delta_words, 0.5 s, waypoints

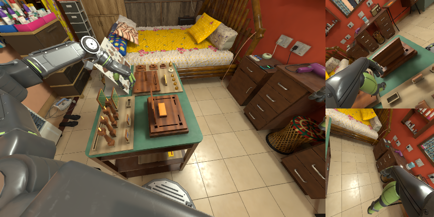R 425 235 192, 0 100 0, 55 0 84, 96, tips 15 -12 123, 21 106 124, 4 106 125, -13 107 122, -28 104 102. L -193 387 474, 0 100 -3, -100 0 -9, 22, tips 15 -28 124, 24 -65 125, 6 -65 125, -10 -40 67, -21 -39 60. Base. Head 18 50. Camera 1354, 0 77 64, 100 0 0

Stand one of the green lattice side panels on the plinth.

R right 0 tipaway 0 L left 108 down 32 away 38 tipaway 1 ccw 2t500500499i499500500m500500500r499500499l500500500 B500500500
